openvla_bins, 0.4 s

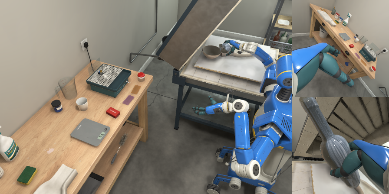R 649 -385 1891, -46 37 81, -34 -91 23, 65, tips 16 7 124, 21 87 125, 4 89 125. L 331 37 1355, -36 -32 88, 80 -59 12, 96, tips 15 12 123, 21 -106 124, 4 -106 125. Base. Camera 1245, -2 -72 -69

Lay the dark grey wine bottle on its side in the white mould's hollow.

169 105 172 121 163 118 133 128 128 128 128 128 128 128 128 128 128 128 128 128 128 128 255 128 128 128 128 128 128 128 128 128 128 128 128
